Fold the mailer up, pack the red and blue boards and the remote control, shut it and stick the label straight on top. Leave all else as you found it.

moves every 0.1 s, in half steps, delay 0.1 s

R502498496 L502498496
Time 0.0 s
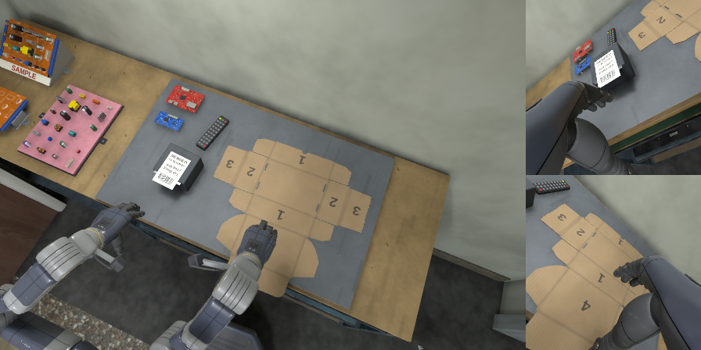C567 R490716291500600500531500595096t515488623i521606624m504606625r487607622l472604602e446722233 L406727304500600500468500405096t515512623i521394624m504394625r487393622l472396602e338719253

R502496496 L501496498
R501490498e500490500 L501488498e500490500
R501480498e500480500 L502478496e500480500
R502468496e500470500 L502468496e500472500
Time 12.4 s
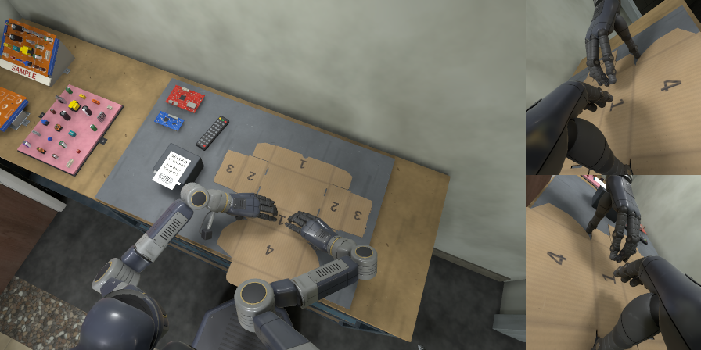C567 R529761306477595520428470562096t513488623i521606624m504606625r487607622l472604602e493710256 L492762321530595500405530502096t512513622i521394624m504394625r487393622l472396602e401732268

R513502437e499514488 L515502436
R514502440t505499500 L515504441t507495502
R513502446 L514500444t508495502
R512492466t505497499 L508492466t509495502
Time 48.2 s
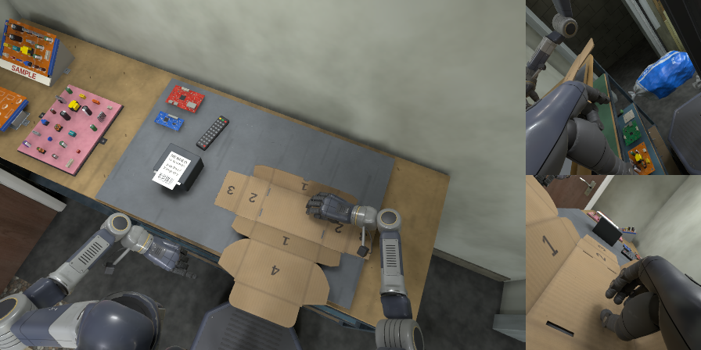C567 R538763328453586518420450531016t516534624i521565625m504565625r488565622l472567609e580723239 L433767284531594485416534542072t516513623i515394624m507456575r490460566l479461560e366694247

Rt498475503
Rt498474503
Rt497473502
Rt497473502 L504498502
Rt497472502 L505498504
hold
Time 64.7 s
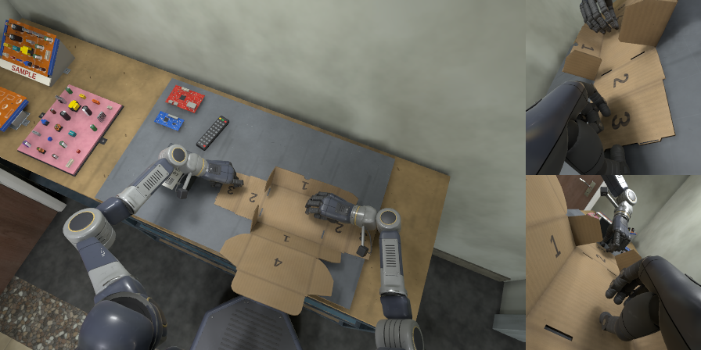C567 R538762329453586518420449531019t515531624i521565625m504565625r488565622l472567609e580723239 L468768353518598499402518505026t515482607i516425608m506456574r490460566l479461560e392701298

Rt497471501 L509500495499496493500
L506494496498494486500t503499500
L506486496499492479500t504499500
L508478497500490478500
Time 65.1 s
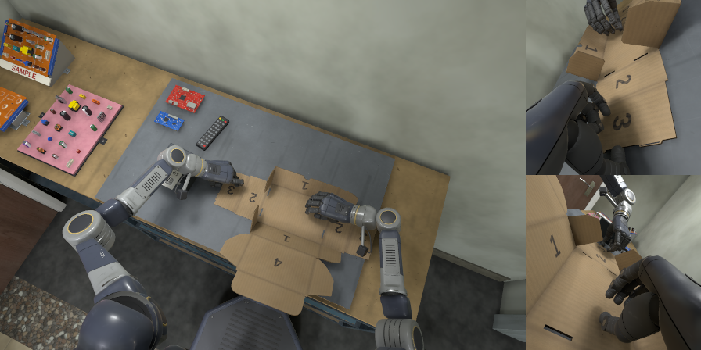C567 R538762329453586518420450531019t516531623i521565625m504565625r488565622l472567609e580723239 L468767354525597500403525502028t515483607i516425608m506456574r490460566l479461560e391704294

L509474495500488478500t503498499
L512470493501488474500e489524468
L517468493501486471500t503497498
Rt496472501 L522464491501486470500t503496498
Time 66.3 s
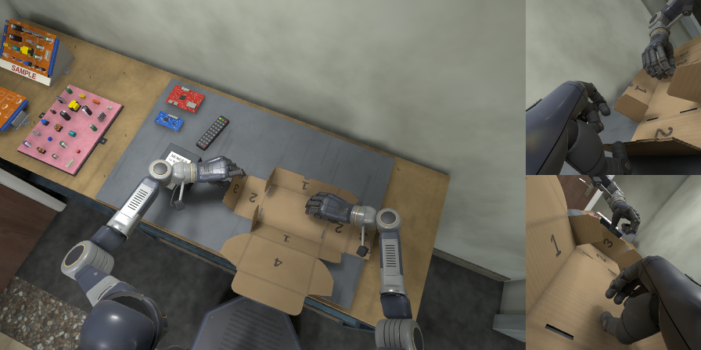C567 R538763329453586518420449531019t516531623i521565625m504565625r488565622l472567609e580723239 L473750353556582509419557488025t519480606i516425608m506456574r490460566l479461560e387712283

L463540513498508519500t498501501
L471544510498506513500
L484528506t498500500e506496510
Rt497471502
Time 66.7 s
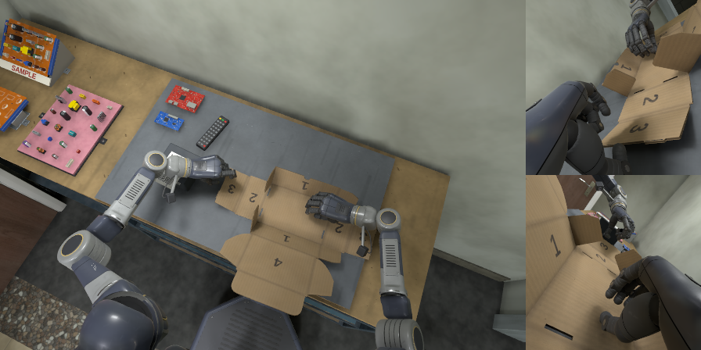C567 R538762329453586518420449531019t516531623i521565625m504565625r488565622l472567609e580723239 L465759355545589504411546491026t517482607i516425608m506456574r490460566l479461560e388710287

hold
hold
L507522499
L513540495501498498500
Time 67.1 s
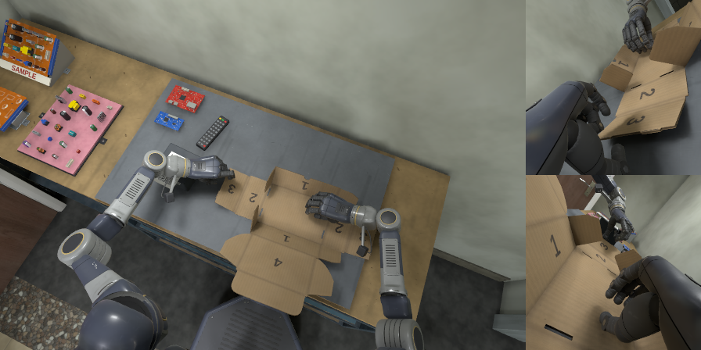C567 R538762329453586518420449531019t516531623i521565625m504565625r488565622l472567609e580723239 L464760355545589504411545491026t516482606i516425608m506456574r490460566l479461560e388710287

Rt497471502 L528528489501496494500
L540504486502494492500e508520488
L546488482501496489500e502514487
L543470485502494487500t501500500e498512486
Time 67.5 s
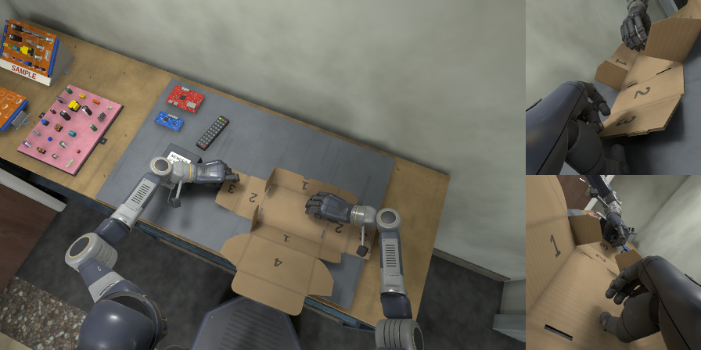C567 R538762329453586518420449531019t515531624i521565625m504565625r488565622l472567609e580722239 L469764354548587506413549490026t515482606i516425608m506456574r490460566l479461560e390714285

L537448487502494487500e491502487
L535430488503494490500
L543424485502496492500
L553426481501496494500
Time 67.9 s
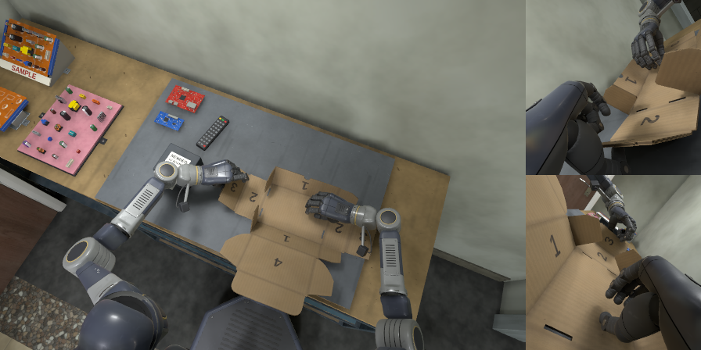C567 R538762329453586518420449531019t516531624i521565625m504565625r488565622l472567609e580723239 L479752351556583510419556487026t516482607i516425608m506456574r490460566l479461560e388714282

L567434477500498496500e496478518
L577446473t501498499e500472531
Rt497471501 L586464469e510476538
L591482468e521480544
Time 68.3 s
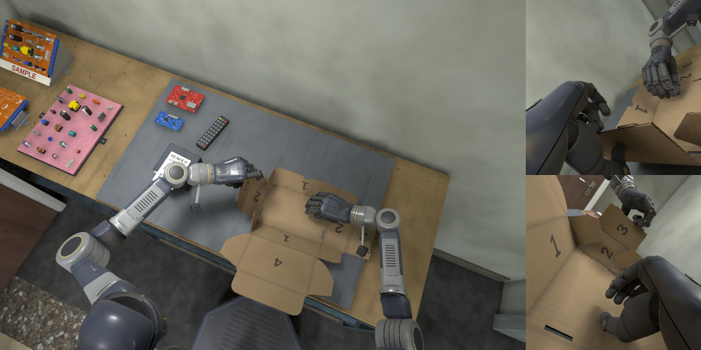C567 R538762329453586518420450531020t515531624i521565625m504565625r488565622l472567609e580723239 L493738345557581511420558486028t515483607i516425608m506455576r490460566l479461560e388708288

L586500470497502505500e530478548
Rt497471502 L571508477498504508500t503497499m500502499e532474549
Rt497471502 L542506487497504505500e521484530
L511504496e506500505
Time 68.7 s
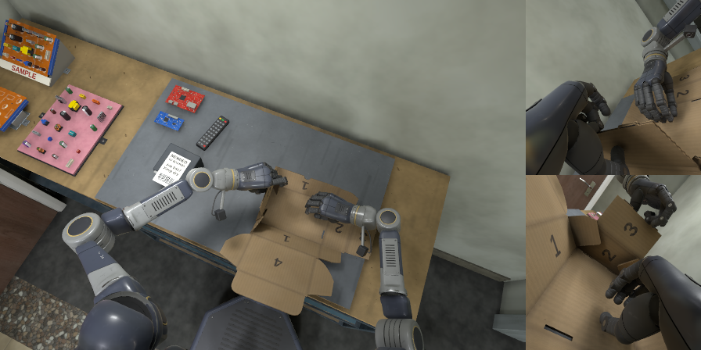C567 R538762329453586518420449531019t515531623i521565625m504565625r488565622l472567609e580723239 L509737340554584509417554488029t514484607i516425608m506455576r490460566l479461560e393702298

L476502508t504495498m501503498e488510483
L447506519m501503498e477514469
L423510527499500502500m501503498e471514464
L410514530500502504500t499501500e471510464
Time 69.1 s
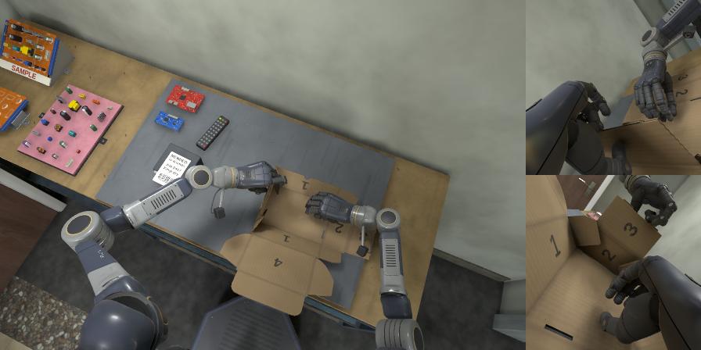C567 R538763329453586518420449531019t515531623i521565625m504565625r488565622l472567609e580723239 L502736342554584508417554488023t518479606i516425608m507457573r490460566l479461560e389703293

L406512534499504506500t498502501e475502470
L405508536498504508500m499501500e479492479
L406496534497506510500t499502501m499499501e479476492
L409484532497508514500e482462505
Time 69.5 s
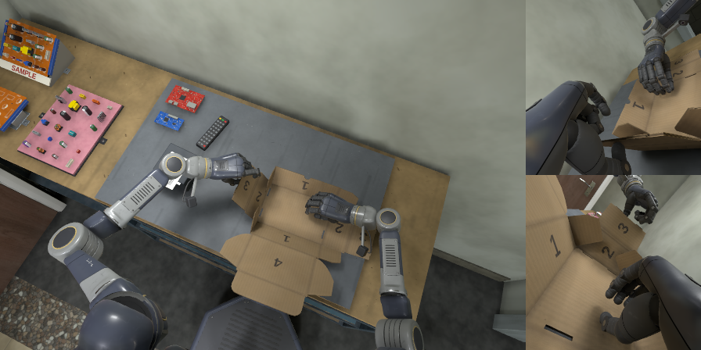C567 R538762329453586518420449531019t515531623i521565625m504565625r488565622l472567609e580723239 L480738350549587506414550489024t517481606i516425608m506459573r490460566l479461560e383701288

L423478527499508515500m500498502e487458509
L443478521498506513500e492462512
Rt497472502 L471488510498504508500
Rt497472503
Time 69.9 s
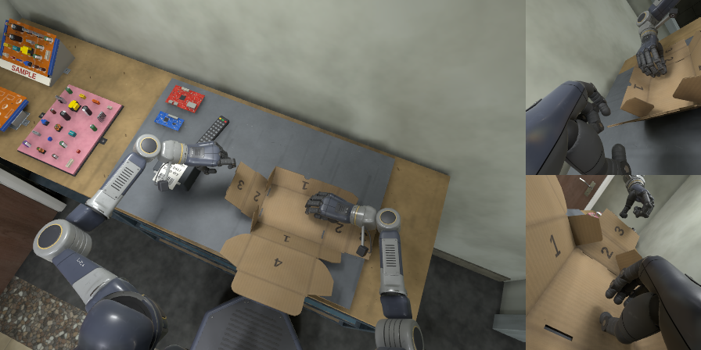C567 R538762329453586518420449531019t515531623i521565625m504565625r488565622l472567609e580723239 L465733355542591503409542493026t516482607i516425608m506457574r490460566l479461560e381694290

L503500499
hold
hold
Lt500502504i500497506m500500504
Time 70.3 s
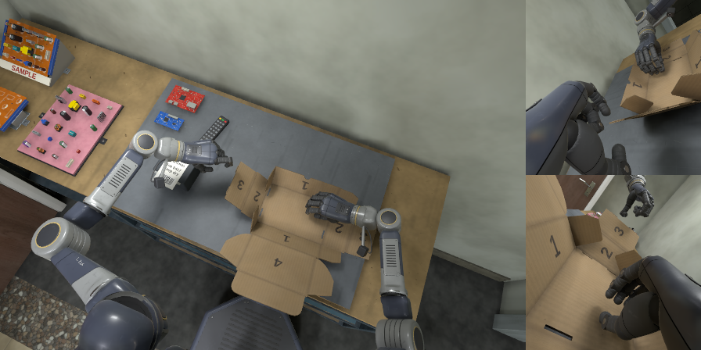C567 R538762329453586518420449531019t515531625i521565625m504565625r488565622l472567609e580723239 L464733355541591503409541494026t517482607i516425608m506457575r490460566l479461560e381693290

Rt497471501 Lt502509512i501487514m499495522
Lt502519516i502477516m499478541
Rt497471500 Lt499526512i504475509m500446544
Lt498521505i505487504m501447528
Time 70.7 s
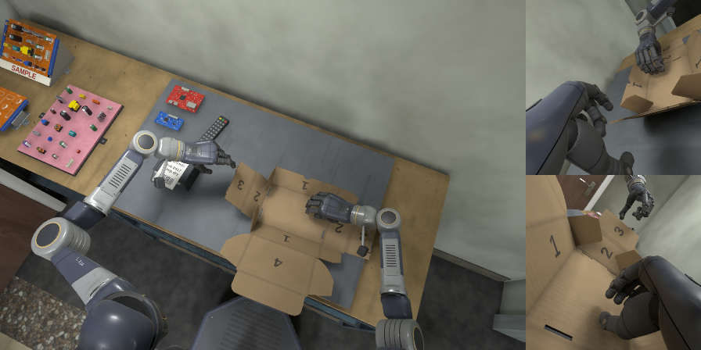C567 R538762329453586518420449531019t516531625i521565625m504565625r488565622l472567609e580723239 L464733355541591503409541494055t518495621i517405624m505446607r490460566l479461560e381693290

Lt498511500i505497501m502460509
Rt496471501 Lt499504499i504498500m501482500
hold
R502516496t496464500i500507500m500507500r500507500l500507500 L505496498499502502500t499495501i501505500m500505500
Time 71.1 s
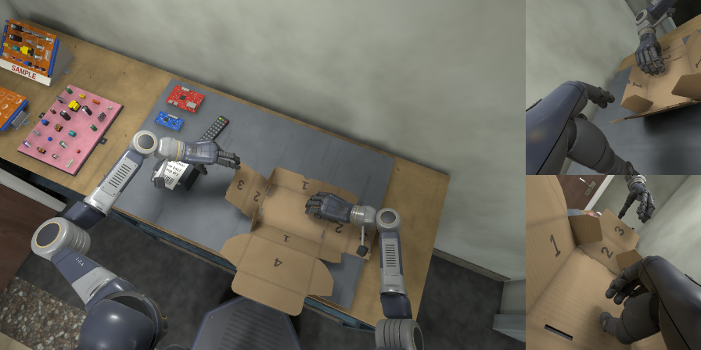C567 R538763329453586518420449531020t515531623i521565625m504565625r488565622l472567609e580723239 L464734355541591503409541494096t516512623i524395625m506395625r490460566l479461560e381693290

R499490497499498497500t497454497i500515500m500515500r500512500l500515500 L523486489497510507500t499488501i500511501m500512500
R499458497t499445494i500522500m500517500r500518500l500522500 L544474479493520514500t499488501i500513501m500512500
R506436492500498496500t500447488i500525500m500521501r500523500l499523497e525480494 L554466471491526518500t500488500i500512500m500511500
R517422484497498492500t503467487i500526499m500525500r500524501l500521493e535470492 L559464466491528518500t500489500i500511500m500512500
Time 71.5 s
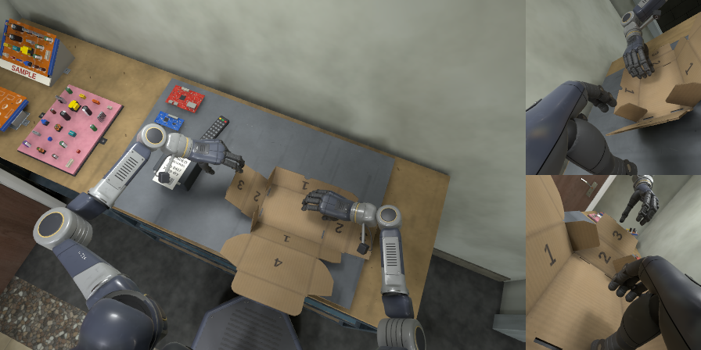C567 R538755329455588517418452531092t514479619i521587626m504583626r488584622l472590609e583721239 L472729352532594493406532505075t515498625i524409626m506408625r490460566l479461560e385687297

R536432466493500483500t502501501i500518499m500523500r500520500l500514493e542468482 L563468462491528518500t500489500i500510500m500512500e551450556
R558452450490504475500t501515507l501508496e546468469 L570476461489528517500t500488500i500511500m500512500e563458557
R570466443488506470500t500517508m500506499r500507499l500505497e547464463 L579492461490524515500t500490500i500511500m500512500e571474555
R574472443487506467500t500511504 L587512462491518514500t500490500i500511500m500511500e577488548
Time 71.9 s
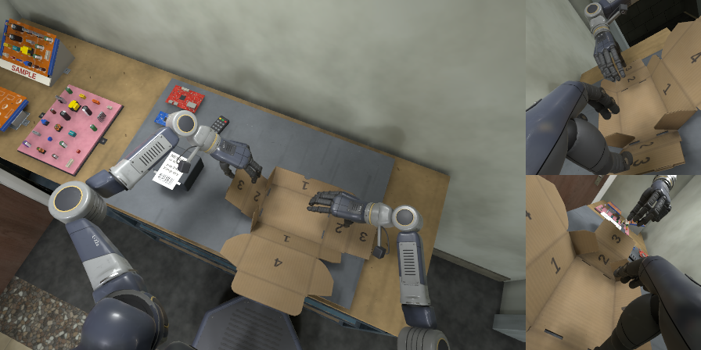C567 R547744321468594512412466534096t516480620i521606624m504606626r487604622l472602604e590716234 L484724344519597482405522521050t515486625i524421626m506421626r490460566l479461560e394679307

R574476443485506466500 L585526466490512511500t500492500i500506500m500505500e573504538
R574478440486506469500 L582534469492506507500t500497500i500504500m500503500e571510532
R564488429488504474500 L580538468495504506500t500497500
R552502416490502480500i500501500 L577540469495506506500t500496499i500504499m500504499l500500499
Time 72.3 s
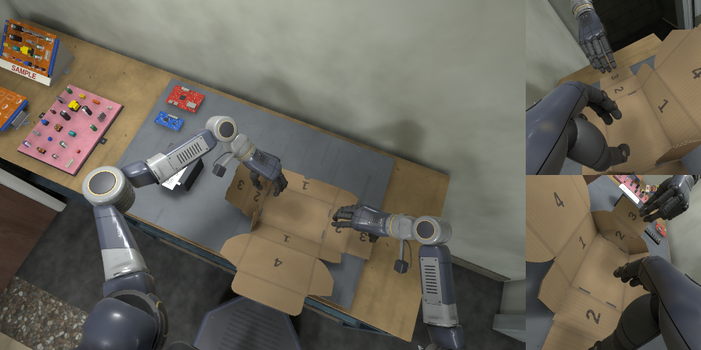C567 R566739305495600502409494541096t516488623i521605624m504606625r487606622l473602604e601706222 L505731336508596474405515528033t515478625i524430626m506429626r490460566l479461560e413679316

R536520408494500488500 L567548472496504505500t500498500i500500499m500501500l501500500
R521534406e491524413 L555556478496502503500i500499500e560526509
R512534417 L534562485499502502500e545526504
R505526434 L517568493e530536497
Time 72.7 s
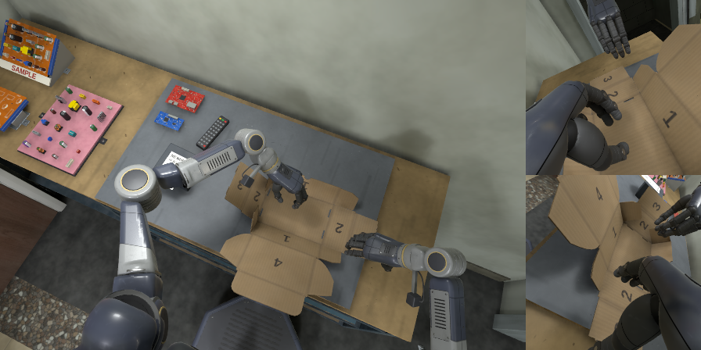C567 R573745285500600500409500542096t516488623i521606624m504606625r487606622l473602604e599710203 L517744331504596471406513530031t515476625i524430625m506431625r490460566l479461560e426685319

R500514464 L509572495e523542493
R498504490 L506570496e523540493
L506558496e521534493
L504544497e517526493
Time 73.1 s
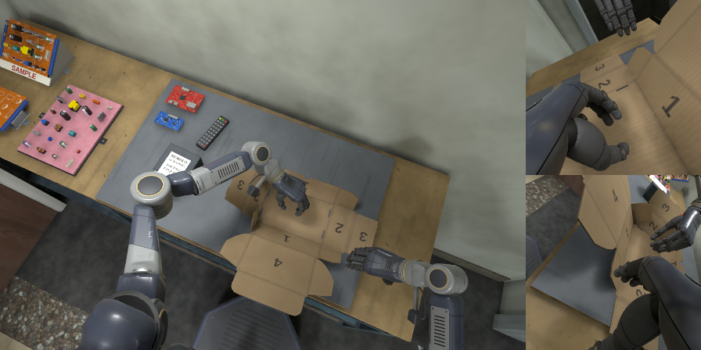C567 R573747281500600500409500541096t516488623i521606624m504606625r487606622l473602603e598712199 L519757330504596471406513530031t515476625i524430626m506431625r490460566l479461560e430691318

L499530497e512514497
L497522496e510512498
L498520499
L498522499
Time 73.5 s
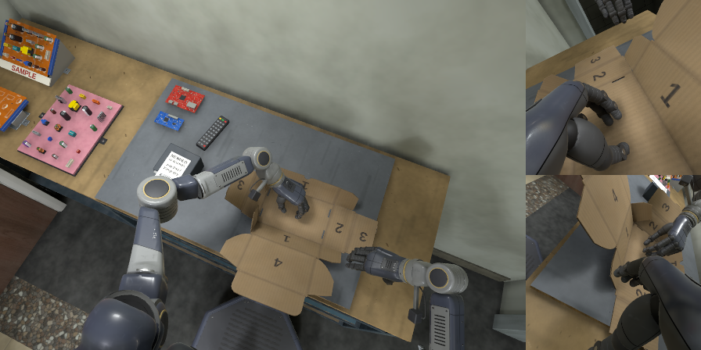C567 R573747281500600500409500541096t516488623i521606624m504606625r487606622l472602603e598712199 L520763330504596471405513530031t516476624i524430626m506431625r490460566l479461560e432695316

L497522496
Lt497501500
hold
L499520493t496503501
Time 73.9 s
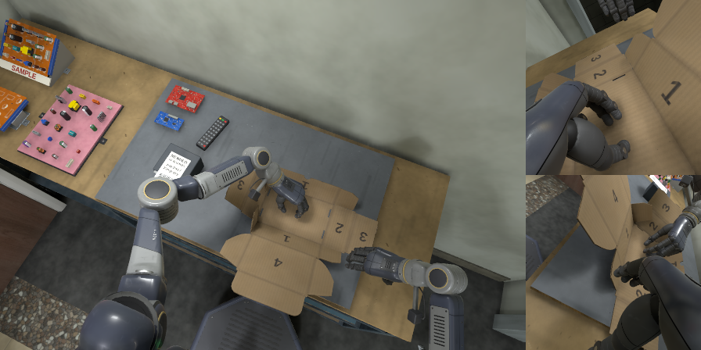C567 R573747281500600500409500541096t516488623i521606624m504606625r487606622l472603603e598712199 L520764331504596472405512530029t518475624i524430626m506431625r490460566l479461560e433696316

Lt495503501
hold
Lt494503501
R502500501
Lt494504501
Lt493504501
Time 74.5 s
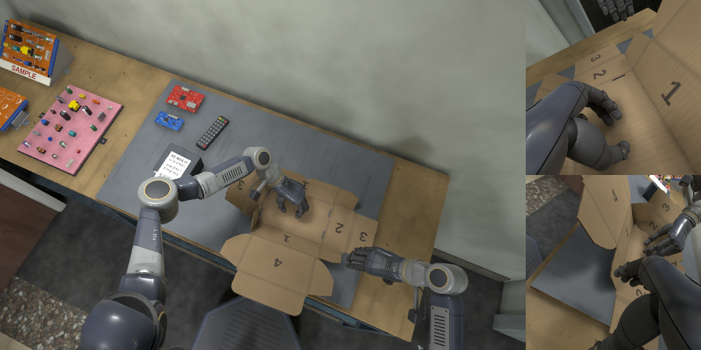C567 R573747281500600500409500541096t516488623i521606624m504606625r487606622l472603603e598712199 L520764330504596472405512530030t517475624i524430626m506431625r490460566l479461560e433695316

hold
Lt493504501
Lt493504501
Ri499500500m500487500r500495501 Lt492504501
Ri497500500m500461491r500471499l501486505
Ri495500500m501443468r501440477l505455501
Rm502453454r502442451l507438477
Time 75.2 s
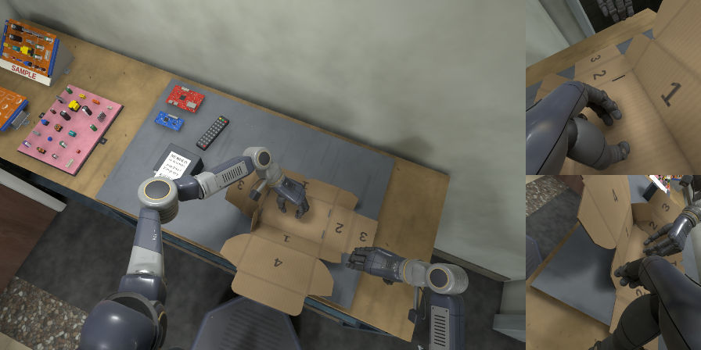C567 R573747281500600500409500541090t516488623i519606624m504579621r487588623l473594607e598712199 L520763330504596472405512530030t516476625i524430626m506431625r490460566l479461560e433695316

Ri497500500m502477460r505466447l505453453 Lt492505500
Rm501494479r502492467l505482458
Rm501499492r500499492l500500478
Rr500500498l500501493 Lt491505500
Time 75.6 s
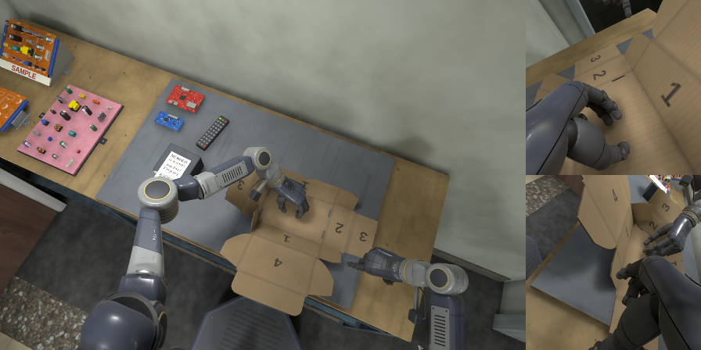C567 R573747281500600500409500541072t516488623i515606624m506544576r490540568l479538565e598712199 L520763330503596472405512530031t516476624i524430626m506431625r490460566l479461560e433695316

Rm500500499r500500498l500501497
R497504496r500501497l501500498
R489528486
R480550477
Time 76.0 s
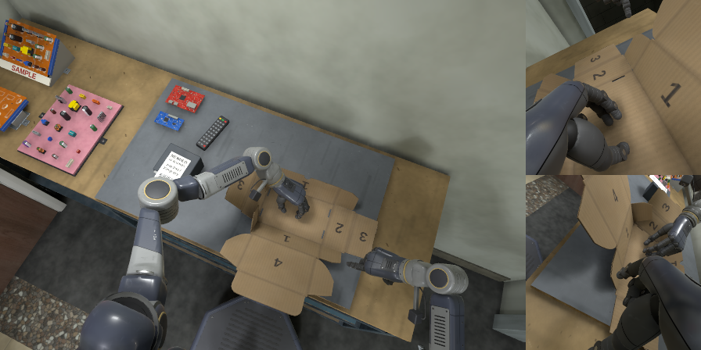C567 R573748280500600500409500541072t516488623i515606624m506543574r490540566l479539560e596713198 L520763330503596472405512530031t516476624i524430626m506431625r490460566l479461560e433695316

R470552483
R467542500 Lt491505501
R470530521
R480516541
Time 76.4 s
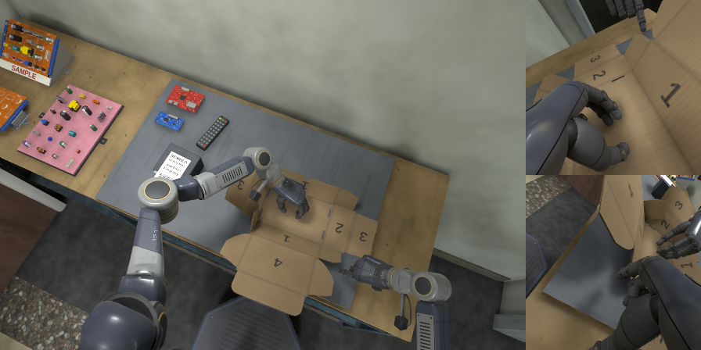C567 R567759278500600500409500541072t516488623i515606624m506543574r490540566l479539560e592719197 L520763330504596472405512530031t515476624i524430626m506431625r490460566l479461560e433695316

R497502556 Lt491505500
R512490563501502498500e522480560
R510482567e523474562
R499476566
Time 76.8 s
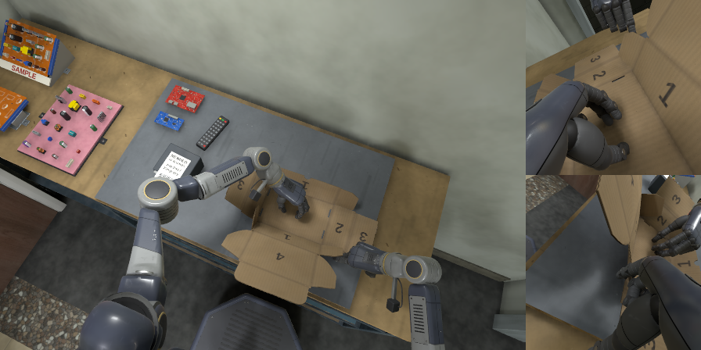C567 R567758290500600500409500542072t516488623i516605624m506544574r490540566l479539560e596715209 L520763330503596472405512530031t515476625i524430626m506431625r490460566l479461560e433695317

R478474558500500500500
R460478550
R443488535i499502499
R437498520
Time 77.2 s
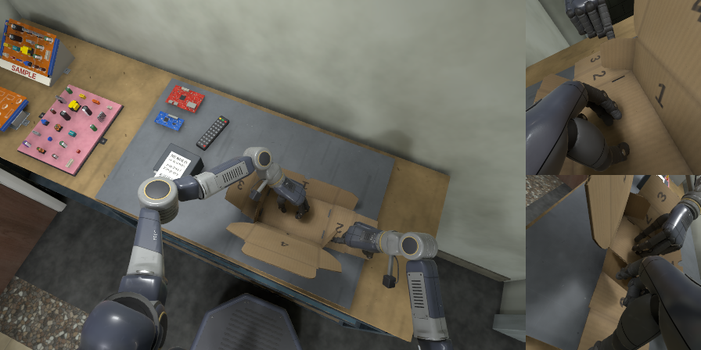C567 R561754302500600500409501542071t516488623i516604624m506544574r490540566l479539560e596713221 L520763330503596472405512530031t515476624i524430626m506431625r490460566l479461560e433695317

R435512506i499504498e489510513
R437524496e489514504
R451530487i500504499
R467528486
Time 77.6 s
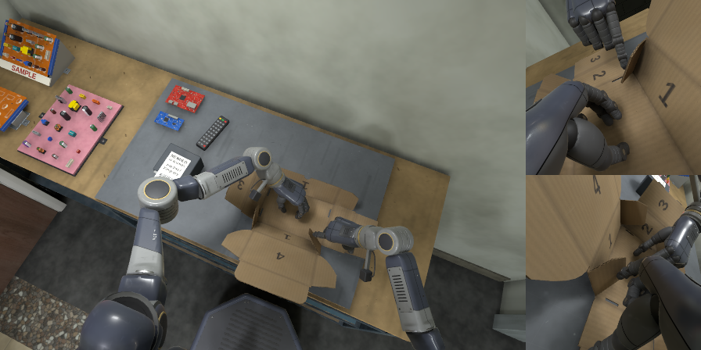C567 R547757303500600500409500542072t516488623i514606623m506544574r490540566l479539560e594716223 L520763330503596472405512530031t515476624i524430626m506431625r490460566l479461560e433695317

R485518490 Lt490505500
R501502498i501499500
R525482508
R548462516i501498500
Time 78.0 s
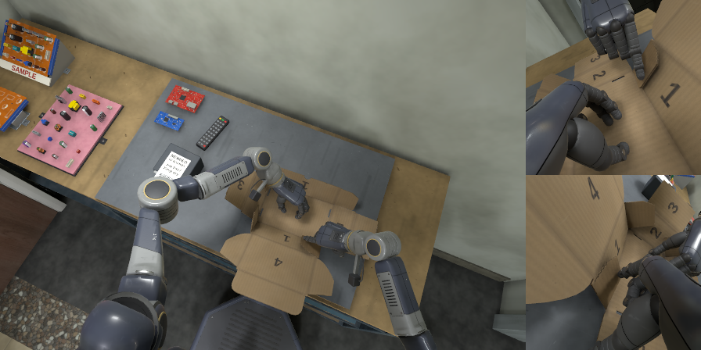C567 R545759302500600500409500542073t516488623i515607623m506544574r490540566l479539560e593717222 L520763330504596472405512530031t515476624i524430626m506431625r490460566l479461560e433695317

R561446525500504500500i501498500
R564438533500510500500i500499501
R565440540500518500500e521456521
R565450545500524500500e520458519
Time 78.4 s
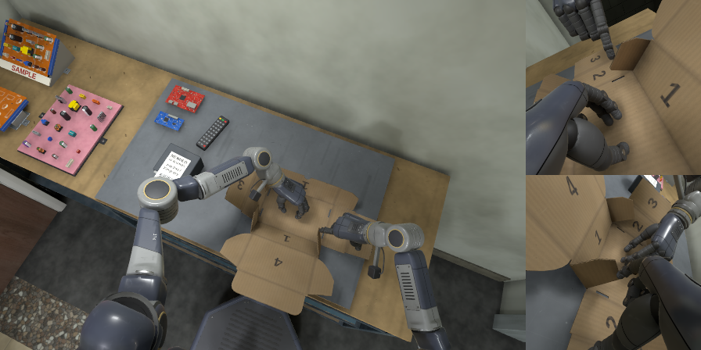C567 R558747308500600500412500547072t516488623i515606623m506544574r490540566l479539560e598709226 L520763330503596472405512530031t515476624i524430626m506431625r490460566l479461560e433695316

R565470540500530500500
R562490537500534500500
R558502537500534500500
R552508543500534500500
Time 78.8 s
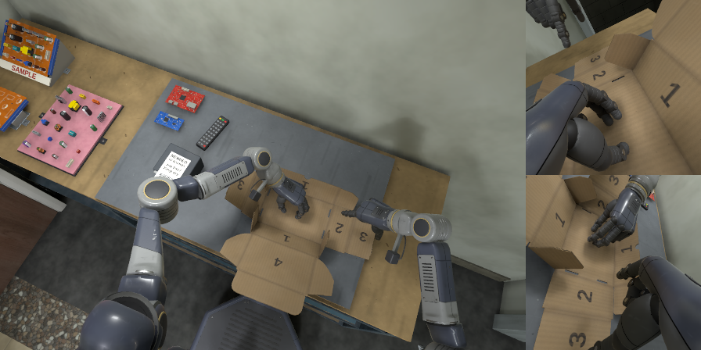C567 R573741316500600500425500566072t516488623i515606624m506544574r490540566l479539560e600705227 L520763330503596472405512530031t515476624i524430626m506431625r490460566l479461560e433695316

R545512559501534498500
R533518569501534498500e492488540
R518526564501528498500e490492539
R505538549501522498500e486504529
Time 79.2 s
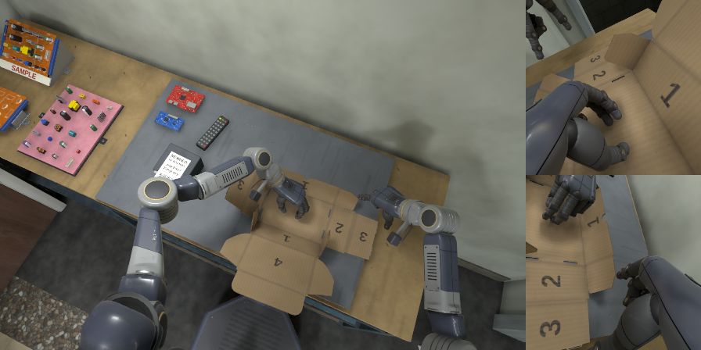C567 R581744329500600500444500583072t516488623i515605624m506544574r490540566l479539560e598703234 L520763330503596472405512530031t515476624i524430626m506431625r490460566l479461560e433695316

R487558518500516500500e485524504
R475572492500512500500
R472572480501510498500
R474556476501506498500
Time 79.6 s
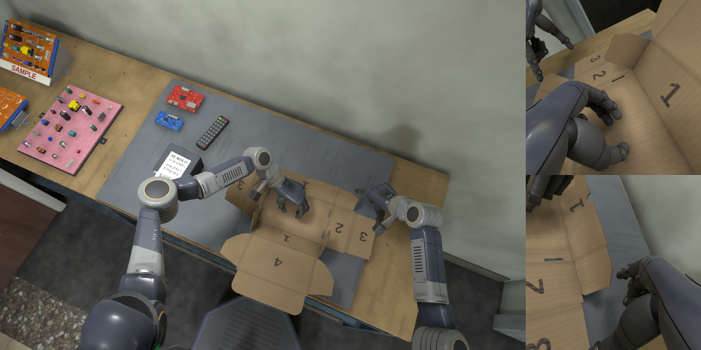C567 R579758332500600499454500589072t516488623i515606624m506544574r490540566l479539560e595710233 L520763330503596472405512530031t515476624i524430626m506431625r490460566l479461560e433695316

R483522467500498500500
R487492458500488500500i501500500
R486478455500478500500e512496470
R481476457500472500500i501500500
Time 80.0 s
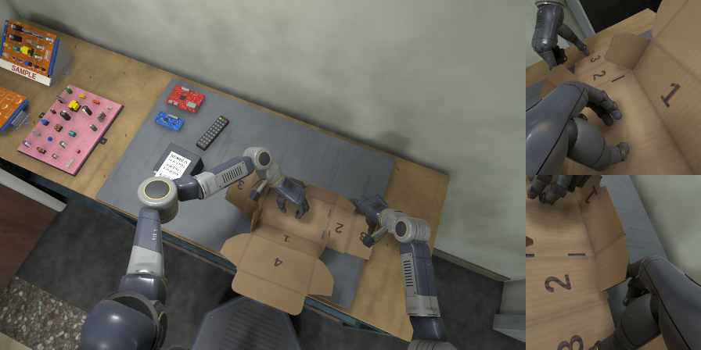C567 R575760324500600500451500587072t516488623i515605624m506544574r490540566l479539560e595713225 L520763330503596472405512530031t515476624i524430626m506431625r490460566l479461560e433695316

R473478469500468500500
R465484485500466500500
R460488505498464499500i501503499 Lt491504499
R457490519497464501500i501504499
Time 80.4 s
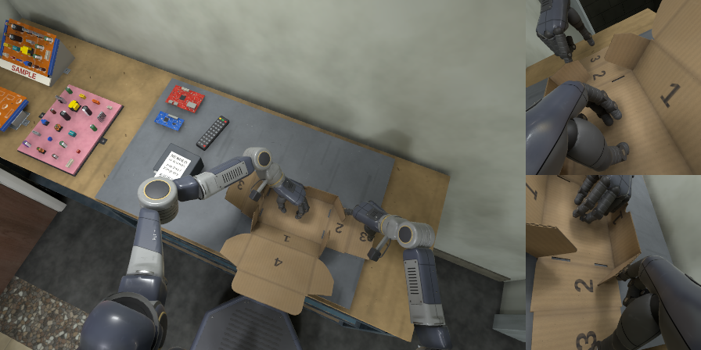C567 R569756319501600501431500573070t516488623i515603625m506544574r490540566l479539560e596711227 L520763330503596472405512530031t515476624i524430626m506431625r490460566l479461560e433695316

R455496534499464502500i501505498
R458504546500466500500i501505498
R466510552500470500500i501505498
R477514556500476500500
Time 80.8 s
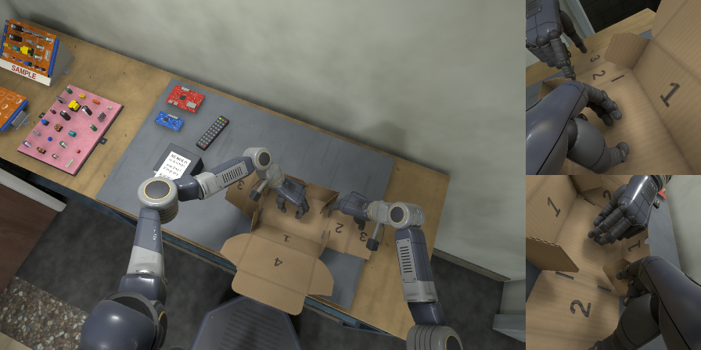C567 R559756327500600500414500552072t516488623i516605624m506544574r490540566l479539560e591707243 L520764330503596472405512530031t515476623i524430626m506431625r490460566l479461560e433695316

R487520549500484500500e469478563 Lt490503501
R494518539500492500500
R498510521
R504500502i499500500
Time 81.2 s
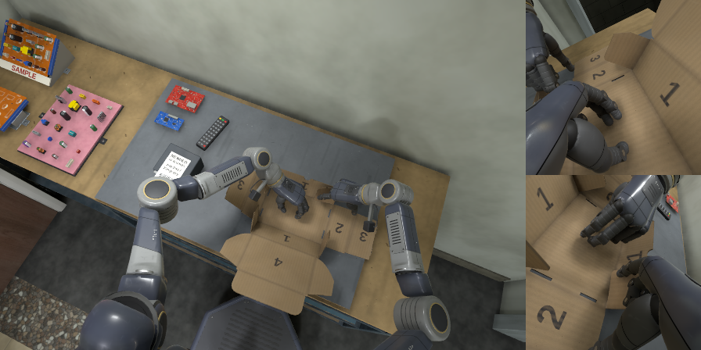C567 R556759337500600499409500542073t516488623i517608623m506544574r490540566l479539560e586704253 L520764330504596472405512530030t515475624i524430626m506431625r490460566l479461560e433695316

R514486476503504499500i499499500
R524472454501506498500
R529456441500508500500i499498500
R531444435499508502500i499498500
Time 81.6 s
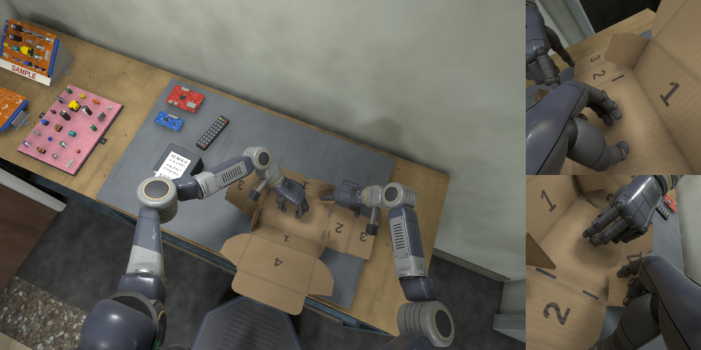C567 R560755330501600500411501545072t516488623i516607623m506544574r490540566l479539560e592705243 L520763330504596472405512530030t515475624i524430626m506431625r490460566l479461560e433695316

R531438435499508502500i499499501e539490437
R534438439500506500500i500500501e535484441 Lt491504501
R550452442498506499500e527488444
R564470446497506501500e521492448
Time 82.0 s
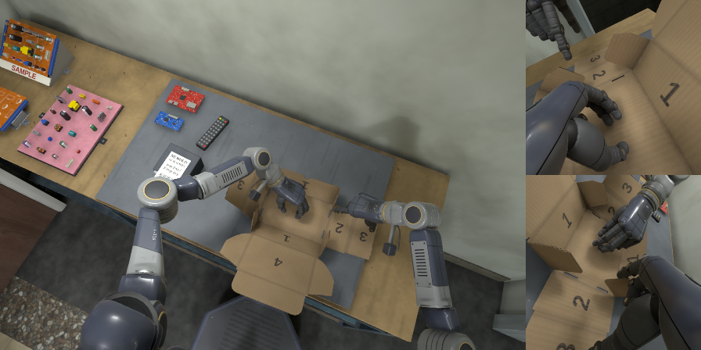C567 R567741316501600501413500550072t516488623i515606623m506544574r490540566l479539560e600703229 L520763330504596472405512530030t515475624i524430626m506431625r490460566l479461560e433695316

R563484457e516494459
R552492472500502500500e509496471 Lt491505500
R527498486
hold
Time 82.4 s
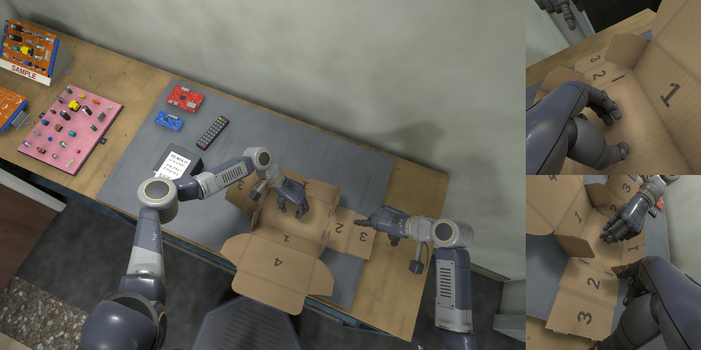C567 R580738307500600501415500552072t516488623i515606624m506544574r490540566l479539560e602703222 L520763330503596472405512530031t515476625i524430626m506431625r490460566l479461560e433695316

hold
R499500502
Lt492505500
hold
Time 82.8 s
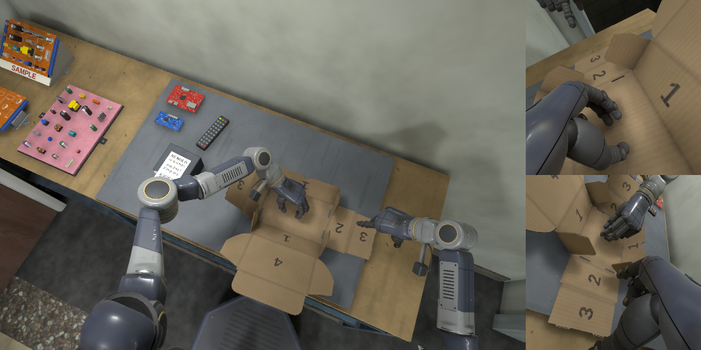C567 R580738307500600500415500552072t516488623i515606624m506544574r490540566l479539560e602703222 L520763330503596472405512530031t515476624i524430626m506431625r490460566l479461560e433695316

R501502503
hold
hold
R497500501
hold
